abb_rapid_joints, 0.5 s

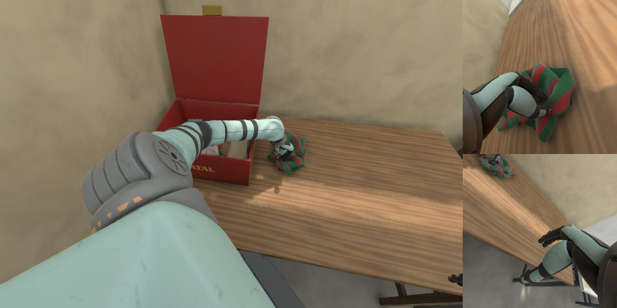R joints 41 65 -52 123 65 -69 59, 428 -186 984, 0 -1 -100, 88 48 0, 71, tips 12 -3 105, 17 81 106, 3 81 105. L joints 32 50 -39 69 77 -55 10, 517 362 828, -15 5 -99, -94 31 16, 14, tips 13 -24 105, 18 -49 106, 3 -53 105. Torso joints 349. Base. Head 54 49. Camera 56 64 1475, 36 54 -77, 81 -58 -3
T_ROB_R: MoveAbsJ [40.9,64.7,-51.8,122.8,65.1,-68.7,58.7], vmax, fine, tool0;
T_ROB_R: g_MoveTo 71.0;
T_ROB_R: Set_thumb [12.3,-2.6,104.7];
T_ROB_R: Set_index [17.4,81.0,105.8];
T_ROB_R: Set_middle [3.3,80.9,105.2];
T_ROB_L: MoveAbsJ [32.1,49.5,-39.2,68.8,77.0,-54.9,10.0], vmax, fine, tool0;
T_ROB_L: g_MoveTo 13.9;
T_ROB_L: Set_thumb [12.6,-24.3,104.5];
T_ROB_L: Set_index [17.6,-49.1,105.8];
T_ROB_L: Set_middle [3.5,-52.5,105.1];
Set_torso [348.6];
Set_base [0.0,0.0,0.0];
Set_head [54.5,48.7];

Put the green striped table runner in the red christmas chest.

T_ROB_R: Set_thumb [12.4,-2.7,104.7];
T_ROB_R: Set_middle [3.3,80.7,105.9];
T_ROB_L: MoveAbsJ [33.1,48.6,-39.4,67.1,77.2,-54.9,9.2], vmax, fine, tool0;
T_ROB_L: g_MoveTo 0.0;
T_ROB_L: Set_thumb [12.7,-33.0,104.6];
T_ROB_L: Set_index [17.7,-37.8,103.9];
T_ROB_L: Set_middle [3.5,-43.2,105.3];
Set_base [0.0,0.1,0.0];
Set_head [54.3,48.7];
